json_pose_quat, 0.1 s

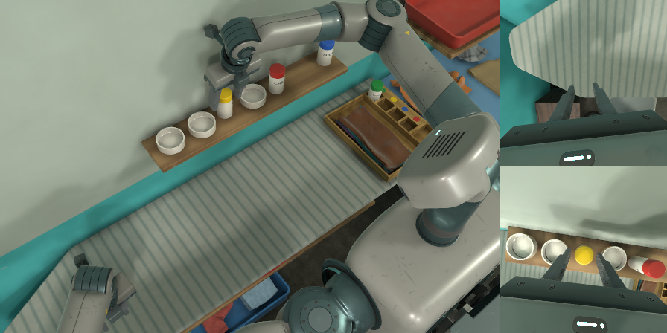R 672 -15 341, 26 -1 -97, -3 -100 0, 63. L 429 492 132, 11 1 -99, 11 -99 0, 45. Base. Camera -56 485 1312, 44 -36 -82, -61 -79 2
{"right": {"position": [0.672, -0.015, 0.341], "rotation": [0.003, 0.991, -0.012, 0.131], "gripper": 0.063}, "left": {"position": [0.429, 0.492, 0.132], "rotation": [0.002, -0.997, -0.055, -0.053], "gripper": 0.045}, "base": [0.000, 0.000, 0.000]}

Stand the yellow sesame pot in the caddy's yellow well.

{"right": {"position": [0.676, -0.015, 0.333], "rotation": [0.002, 0.991, -0.012, 0.132]}, "left": {"position": [0.429, 0.492, 0.131]}}
